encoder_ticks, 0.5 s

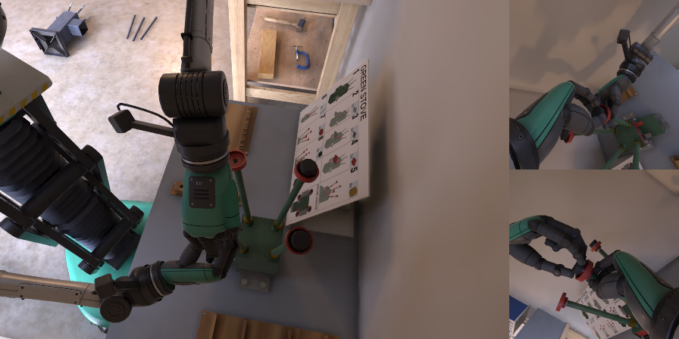R joints 19 4 -34 63 143 -37 -37, 494 114 346, -8 98 18, 99 6 8, 0, tips 17 48 121, 25 52 125, 5 43 120, -10 43 56, -22 42 51. L joints 98 42 -108 100 87 -47 -6, 494 89 400, 8 19 -98, -47 87 13, 17, tips 25 -33 123, 22 -66 125, 4 -64 124, -10 -41 58, -21 -40 53. Torso joints 450. Base. Camera 633 -29 883, -26 42 -87, 84 55 2
2261,2095,1665,2769,3675,1626,1630,0,17,48,121,25,52,125,5,43,120,-10,43,56,-22,42,51,3162,2527,825,3188,3038,1511,1983,17,25,-33,123,22,-66,125,4,-64,124,-10,-41,58,-21,-40,53,450,0,0,2048

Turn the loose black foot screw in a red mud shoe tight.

2263,2107,1671,2766,3680,1618,1636,0,22,81,100,18,32,114,4,32,114,-10,44,55,-21,41,52,3042,2386,987,2888,3335,1195,1248,2,12,-69,104,21,-47,118,5,-49,117,-10,-41,57,-22,-41,51,449,0,0,2048
